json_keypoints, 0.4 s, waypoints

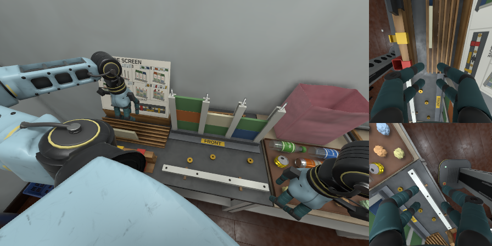R 346 -124 238, 0 0 -100, -100 0 0, 42, tips 18 -29 131, 19 29 131, -19 29 131, -19 -29 131. L 242 470 236, 0 -1 -100, 87 50 0, 23, tips 19 20 131, 19 -19 131, -19 -19 131, -19 20 131. Base. Head 41 52. Camera 109 50 663, 46 40 -79, 65 -76 0
{"right": {"points": [346.0, -124.0, 358.1, 377.2, -124.4, 238.1, 314.8, -124.6, 238.1], "thumb": [18.5, -29.2, 131.0], "index": [18.6, 29.4, 130.8], "middle": [-18.6, 29.4, 131.2], "ring": [-18.6, -29.0, 131.0]}, "left": {"points": [242.2, 471.5, 356.1, 260.8, 481.0, 236.1, 223.9, 459.8, 236.2], "thumb": [18.5, 19.7, 131.3], "index": [18.6, -19.1, 130.7], "middle": [-18.6, -19.0, 130.7], "ring": [-18.6, 19.8, 131.2]}, "base": [0.0, 0.0, 0.000], "head": [0.707, 0.913]}

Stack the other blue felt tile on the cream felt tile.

{"right": {"points": [346.2, -123.8, 357.9, 377.5, -124.2, 238.0, 315.0, -124.4, 237.9], "thumb": [18.5, -29.3, 131.0], "index": [18.6, 29.4, 130.5], "middle": [-18.6, 29.2, 130.9], "ring": [-18.6, -30.0, 130.7]}, "left": {"points": [165.1, 605.2, 293.2, 183.4, 615.9, 173.2, 146.3, 594.5, 173.3], "thumb": [18.5, 19.5, 131.2], "index": [18.6, -19.4, 130.6], "middle": [-18.6, -19.3, 130.8], "ring": [-18.6, 19.8, 130.5]}, "base": [-0.1, 0.1, 0.000]}
